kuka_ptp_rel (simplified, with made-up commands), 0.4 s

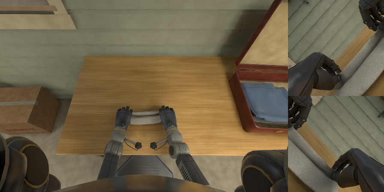R joints -3 -28 -12 87 17 16 -31, 395 -97 855, 63 1 -78, 75 28 61, 0, tips 15 46 121, 20 61 126, 4 57 125, -12 52 122, -28 54 110. L joints 28 -34 -24 87 -36 19 8, 390 93 853, 62 2 -78, -76 25 -60, 0, tips 19 -46 122, 24 -59 127, 4 -54 125, -13 -49 122, -28 -51 109. Torso joints 716. Base. Head 1 60. Camera 97 1 1561, 50 1 -87, 2 -100 0

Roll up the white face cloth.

R: PTP_REL {A1 -4.85, A2 -0.70, A3 1.66, A4 -3.25, A5 0.97, A6 8.63, A7 0.36}
L: PTP_REL {A1 0.55, A2 -1.13, A3 1.49, A4 -3.33, A5 3.90, A6 8.35, A7 -5.39}
